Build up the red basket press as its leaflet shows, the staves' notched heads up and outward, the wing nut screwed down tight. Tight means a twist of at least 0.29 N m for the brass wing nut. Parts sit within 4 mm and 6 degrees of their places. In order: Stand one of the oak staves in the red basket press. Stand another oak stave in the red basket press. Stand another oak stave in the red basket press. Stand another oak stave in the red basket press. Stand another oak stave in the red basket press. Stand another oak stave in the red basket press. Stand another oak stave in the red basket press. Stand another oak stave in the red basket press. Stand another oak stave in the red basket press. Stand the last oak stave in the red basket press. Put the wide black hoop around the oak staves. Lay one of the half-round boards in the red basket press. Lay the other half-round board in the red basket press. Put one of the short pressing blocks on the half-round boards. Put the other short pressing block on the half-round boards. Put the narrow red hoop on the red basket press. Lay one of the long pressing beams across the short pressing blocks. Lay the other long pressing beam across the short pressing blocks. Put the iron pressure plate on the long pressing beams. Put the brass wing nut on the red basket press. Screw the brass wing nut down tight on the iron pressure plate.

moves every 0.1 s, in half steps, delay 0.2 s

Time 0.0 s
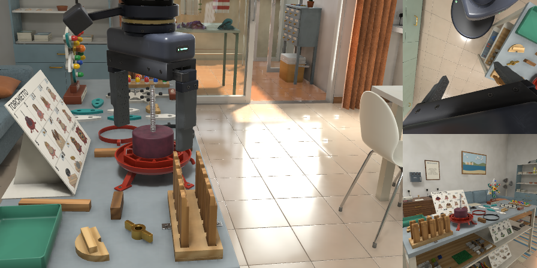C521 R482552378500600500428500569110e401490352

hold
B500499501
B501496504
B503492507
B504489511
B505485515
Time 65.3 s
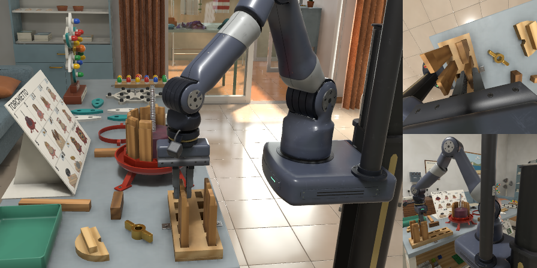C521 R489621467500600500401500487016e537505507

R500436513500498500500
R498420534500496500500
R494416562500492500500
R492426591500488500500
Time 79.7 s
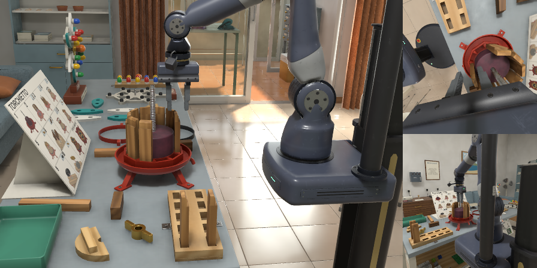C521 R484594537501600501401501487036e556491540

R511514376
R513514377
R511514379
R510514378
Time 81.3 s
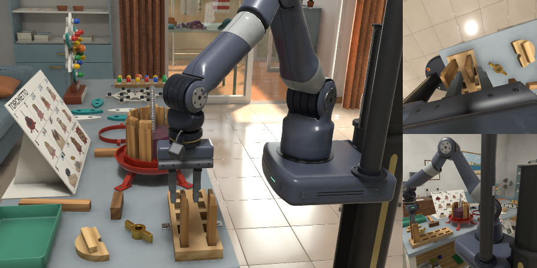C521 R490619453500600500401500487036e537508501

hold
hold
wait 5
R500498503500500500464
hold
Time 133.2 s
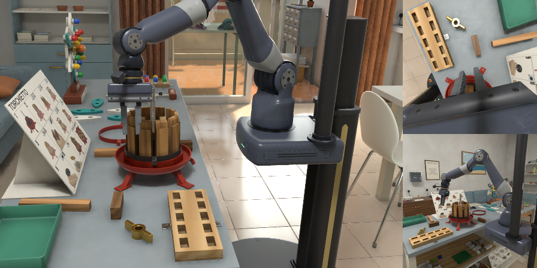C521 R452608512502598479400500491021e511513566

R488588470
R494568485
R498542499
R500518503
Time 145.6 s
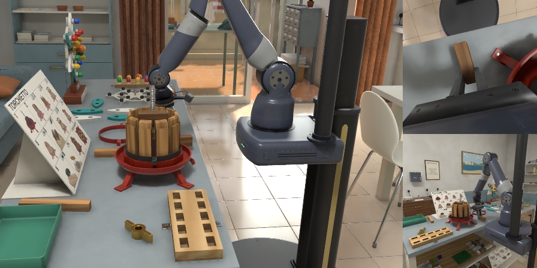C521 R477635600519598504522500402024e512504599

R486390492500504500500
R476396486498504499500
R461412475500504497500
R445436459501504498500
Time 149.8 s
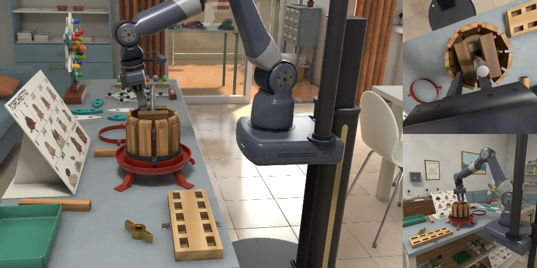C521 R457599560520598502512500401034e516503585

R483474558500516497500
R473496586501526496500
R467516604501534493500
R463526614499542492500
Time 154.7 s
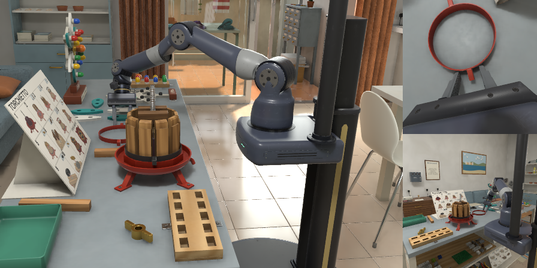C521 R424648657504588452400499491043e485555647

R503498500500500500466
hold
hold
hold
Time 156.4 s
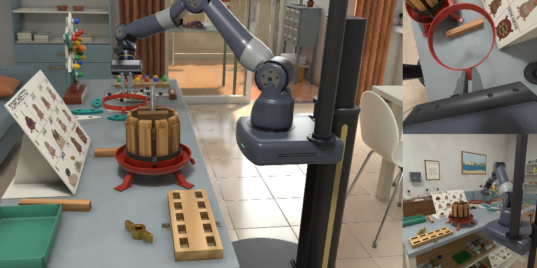C521 R434606636504588453400499491012e501517630

R536404429
R540408424498498499500
R541414415498498499500
R545426408
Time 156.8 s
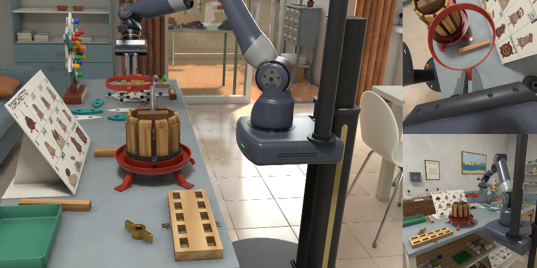C521 R441585620505588453401500490012e513505620

R548444403
R552462396496498499500
R552486393
R550512394
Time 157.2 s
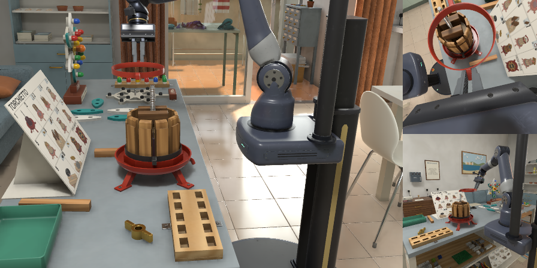C521 R451573599505588452401500489012e527496610

R545540411
R534566435497498500500
R521578458
R510576477
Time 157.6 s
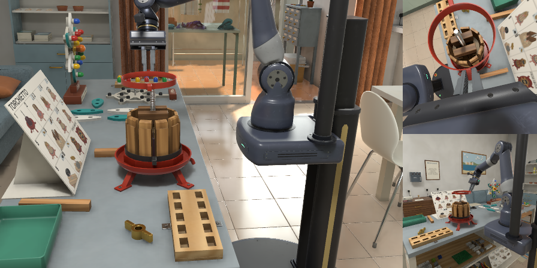C521 R460581579505588452401500488012e533493604

R503560492
R501546498
R500528500
hold
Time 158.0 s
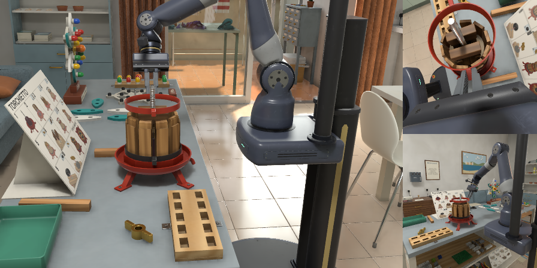C521 R461596576506588452401500488012e528495603

R502500501
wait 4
R500496503
hold
hold
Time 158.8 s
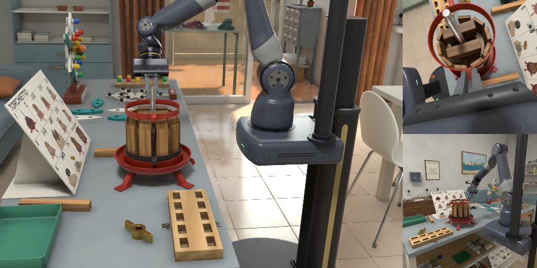C521 R461597576506588452401500488012e527496603

hold
R502502501
R503506502
R503520502
R502532501
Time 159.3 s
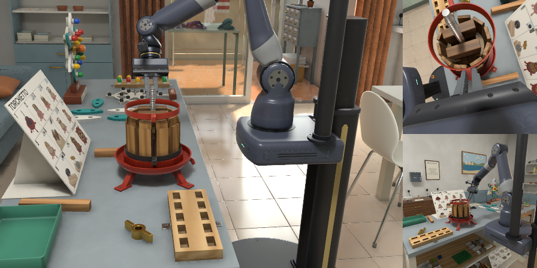C521 R461598576506588452401500488012e526496603

R500530500
R500520500
R502510501
hold
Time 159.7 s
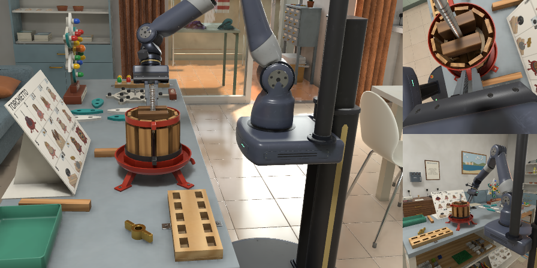C521 R461604576506588452401500488012e522498603

hold
hold
R502498501
hold
R500498500497500500500
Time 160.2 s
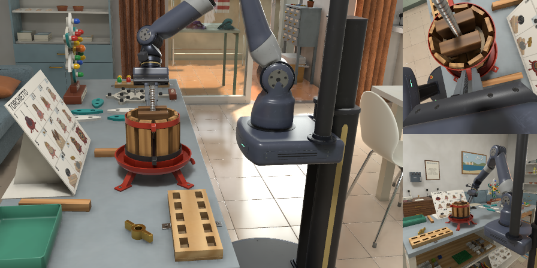C521 R461604576506587452401500488012e522498603

hold
R502500501500500500520
hold
hold
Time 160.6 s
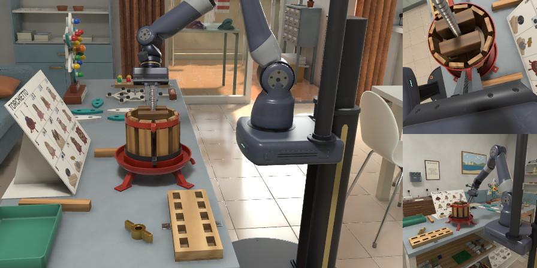C521 R461605576506587452401500488018e522498603

hold
R502492501
R503472500
R499454494502498501500
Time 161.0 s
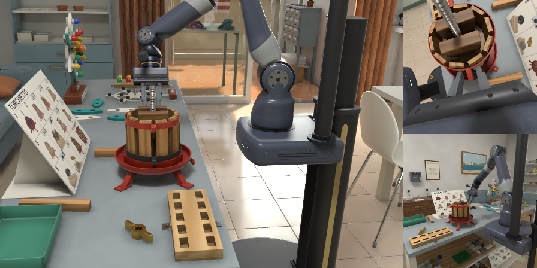C521 R461604576506587452401500488032e522498603

R494440482506492502500
R486440463512484501500
R474458436515474504500
R463476415519466505500
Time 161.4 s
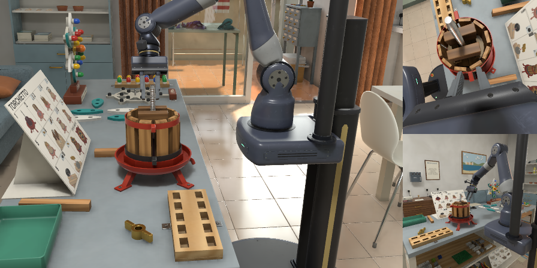C521 R459592572507590456402499482032e527496601

R458494405522460507500
R454508403524454511500
R455522406524450514500
R455534408524446519500
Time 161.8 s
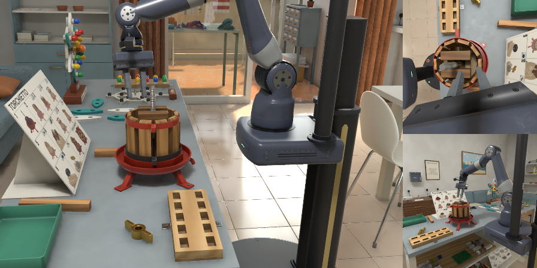C521 R450591552513596475412500453032e517501589

R455544411523444523500
R455552416520444526500
R453560417519446528500
R455564418515446530500
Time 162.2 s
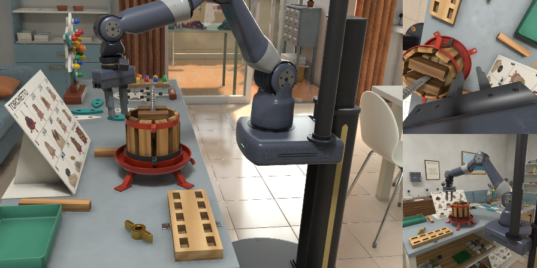C521 R439600532503600497440500420032e507513572

R456568417512446530500
R455570418508450529500
R457572422505456527500
R462572429501462524500
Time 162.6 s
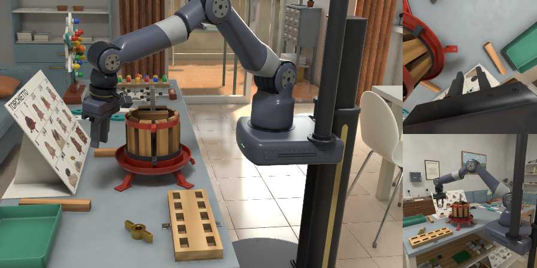C521 R429615513482598505475500403032e503526558

R469568442501470518500
R478558460500480513500
R487548477498488509500
R495532493498494506500
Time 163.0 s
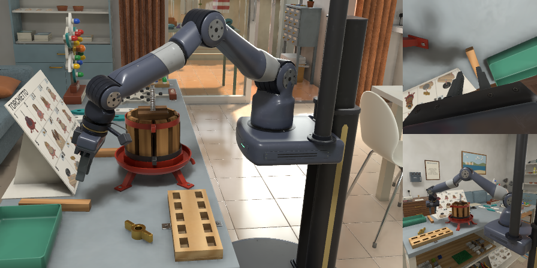C521 R422631499468595502498501400032e500540549

R499516502
hold
hold
hold
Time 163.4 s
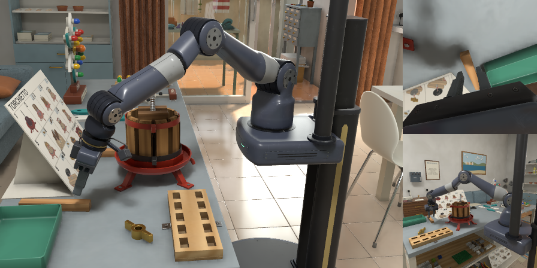C521 R421635498466594500501500400032e499542548

hold
hold
R500496503
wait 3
R498516503500498500517
R492534504
R490542503
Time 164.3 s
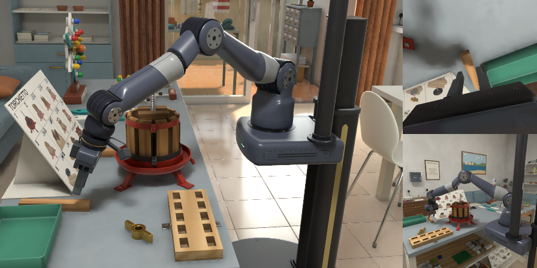C521 R421636499466594500502500400037e499543548

R495542503
R498534503
R500526503
R502514501
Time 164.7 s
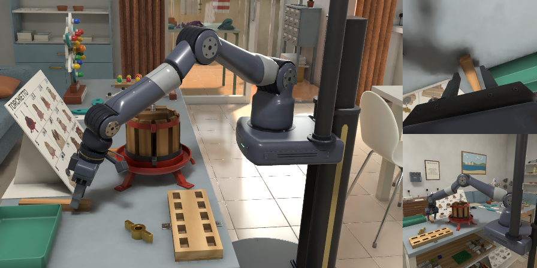C521 R419646499466594500502500400049e496549547

hold
hold
hold
R503498502500500500460
R503498502500500500460
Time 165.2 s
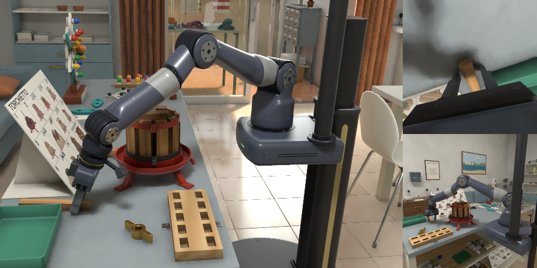C521 R419648499466594500502500400049e496550546

R502498501500500500460
R502498501499500502466
hold
hold
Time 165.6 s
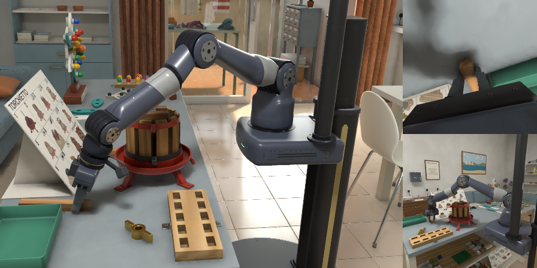C521 R419648499466594500502500400025e496550546

R502486501
R502464501
R503436500500504500500
R508416496500514500500
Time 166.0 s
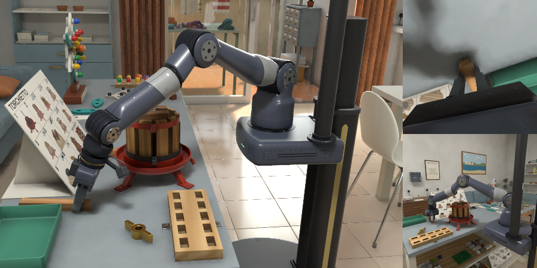C521 R419646499465594499502500400024e497548547

R520402491500522500500
R537396486500530500500
R555400482500538500500
R575416480500542500500
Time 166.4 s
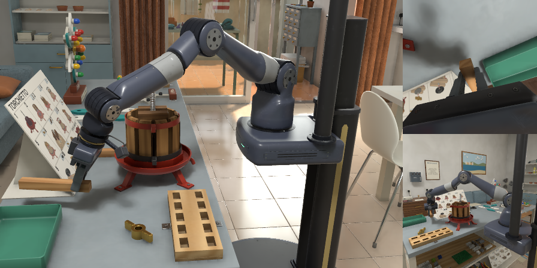C521 R422627497466594504489500401024e502538547

R590434479500546500500
R599448484500552500500
R597456500500554500500
R584456523500554500500
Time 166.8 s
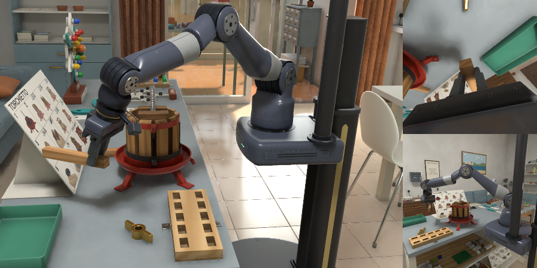C521 R439610492469594514457500410024e513530544

R563454552500556500500
R541452581500558500500
R520450600498558499500
R506450612498556499500
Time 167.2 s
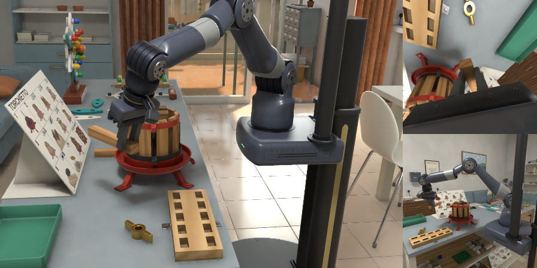C521 R455601498477594526424499435024e519519549

R498456613501550498500
R498462613503544500500
R500474607503534500500
R501488595500524500500
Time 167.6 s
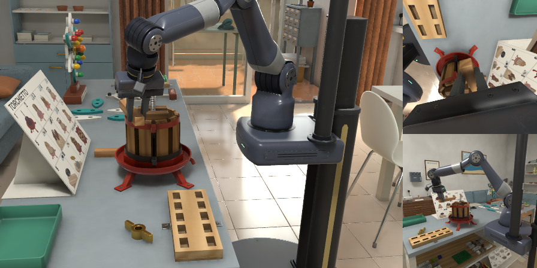C521 R456591521489594532405499470024e521509562

R501506567500516500500
R500520538500510500500
R499520517
R501510508502502501500
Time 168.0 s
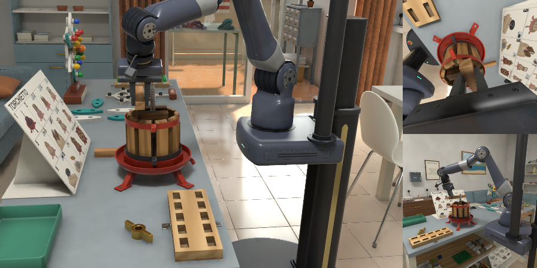C521 R457590539495594533401499486024e522505570

hold
hold
hold
R510504503500500497500
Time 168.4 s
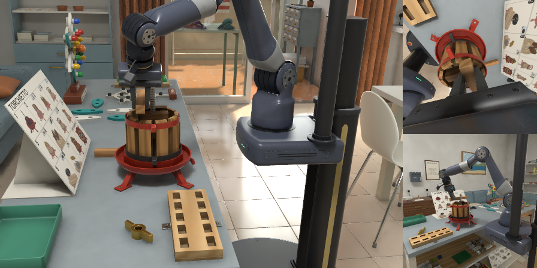C521 R457592540495594534401499488024e521505570

R516508505501498496500
R513510506
R506510502
R502512501
R500510503
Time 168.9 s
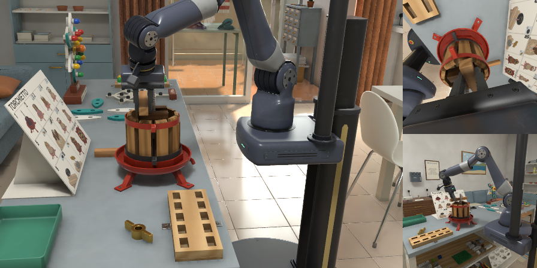C521 R459594540496594534401501487024e522505570

R500506503
hold
hold
R500498503500500500500
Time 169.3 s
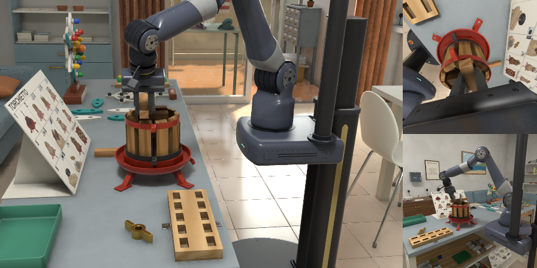C521 R459596540496594535401501487024e521505569

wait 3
R500500503500500500522
hold
hold
R502498501
hold
